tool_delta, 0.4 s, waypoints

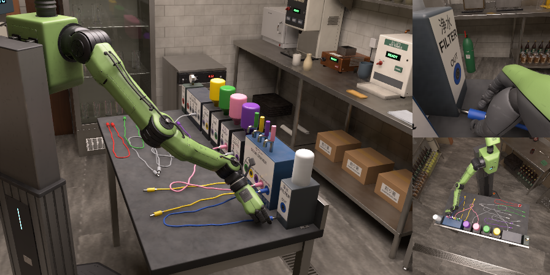R 240 830 1138, 57 81 12, 19 1 -98, 11, tips 15 29 124, 15 65 126, 6 43 75, -10 40 66. Base. Camera 845, 2 42 91, 100 -4 0

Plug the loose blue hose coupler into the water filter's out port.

R498500502499500500491t499505501i500492500m500500500r500500500 B500500500
